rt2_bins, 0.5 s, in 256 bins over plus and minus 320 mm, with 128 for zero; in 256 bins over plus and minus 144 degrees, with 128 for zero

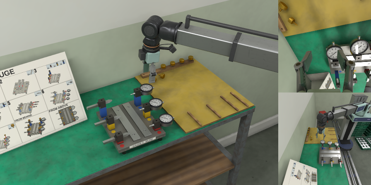R 569 -665 160, 4 -9 -100, 16 98 -8, 66. Base. Camera 1103 341 926, -35 -72 -60, -89 45 -3

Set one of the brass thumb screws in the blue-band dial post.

0 89 93 125 119 109 103 156 128 128 128
